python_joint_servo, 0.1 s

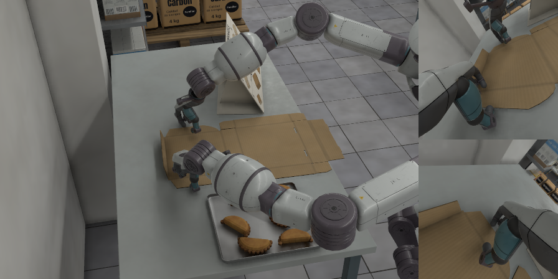R joints 146 12 -142 59 106 -61 88, 989 -165 9, -13 13 -98, 67 -72 -19, 33, tips 24 23 134, 23 98 136, 9 54 93. L joints 114 38 -79 74 92 -48 -16, 950 133 8, 9 -10 -99, -67 73 -13, 35, tips 21 -19 137, 24 -95 138, 8 -54 93. Torso joints 291. Base. Camera 627 1461 1195, 14 -79 -60, -99 -14 -5
right.servo_j([2.540, 0.213, -2.471, 1.036, 1.844, -1.065, 1.534])
right.gripper.move(0.033)
right.move_thumb(0.024, 0.023, 0.134)
right.move_index(0.023, 0.098, 0.136)
right.move_middle(0.009, 0.054, 0.093)
left.servo_j([1.993, 0.666, -1.373, 1.299, 1.597, -0.843, -0.284])
left.gripper.move(0.035)
left.move_thumb(0.021, -0.019, 0.137)
left.move_index(0.024, -0.095, 0.138)
left.move_middle(0.008, -0.054, 0.093)
torso.move(0.291)
base.move(0.000, 0.000, 0.000)

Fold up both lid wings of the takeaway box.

right.servo_j([2.534, 0.213, -2.465, 1.034, 1.849, -1.061, 1.522])
right.gripper.move(0.029)
right.move_index(0.024, 0.090, 0.137)
left.servo_j([1.988, 0.660, -1.373, 1.296, 1.596, -0.833, -0.280])
left.gripper.move(0.032)
left.move_thumb(0.024, -0.023, 0.136)
